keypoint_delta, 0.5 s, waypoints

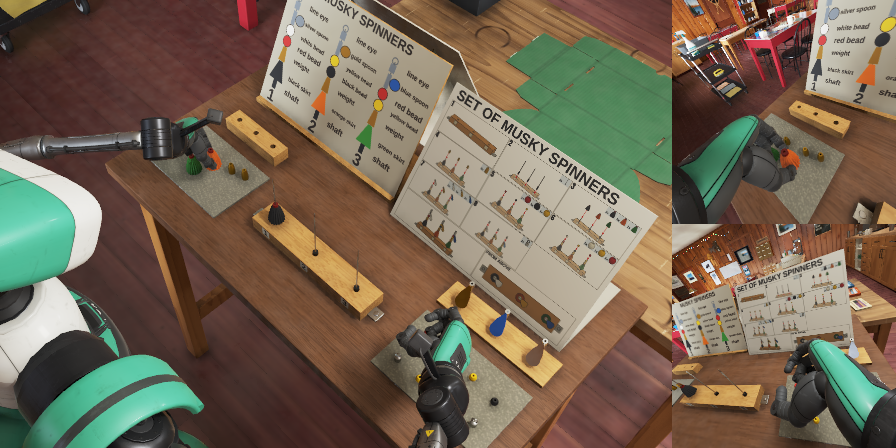R 134 1026 581, -47 58 67, 81 -1 58, 11, tips 18 28 106, 18 65 107, 6 43 74, -10 40 66, -22 39 60. L -243 1089 990, 34 94 8, 24 0 -97, 11, tips 15 -28 124, 15 -65 125, 7 -44 64, -10 -41 57, -22 -41 52. Base. Camera 1181, 0 80 60, 100 -1 0

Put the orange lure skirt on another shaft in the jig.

R500500500504500503497500497t500500500i500499500m500500500r500500501l501500501 L542433474493501489508501469t500491498i501508498m500500499r500499499l500499499 B500500500
